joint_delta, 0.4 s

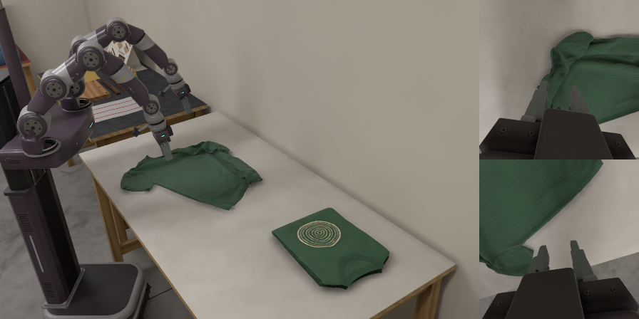R joints -18 39 7 101 0 23 -8, 486 -52 225, 14 4 -99, 44 -90 2, 39. L joints 20 29 28 85 -2 24 9, 509 351 239, 22 9 -97, 44 -90 1, 39. Torso joints 828. Base. Camera 913 -1685 1137, -7 86 -50, 100 5 -6

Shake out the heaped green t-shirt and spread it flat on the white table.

R445501522523483467552500 L505534506480500486508500 B500500500
